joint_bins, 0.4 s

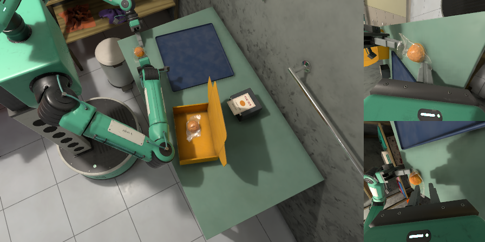R joints 50 39 -82 117 -112 36 72, 437 32 41, 6 80 -60, -3 -60 -80, 24. L joints 40 59 -66 108 108 -49 21, 472 170 16, -4 -77 -63, 4 63 -77, 0. Torso joints 617. Base. Camera 305 -747 1187, 15 33 -93, 91 -41 0

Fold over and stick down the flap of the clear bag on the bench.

130 120 123 123 121 130 136 62 128 128 128 128 128 128 128 0 127 128 128 128
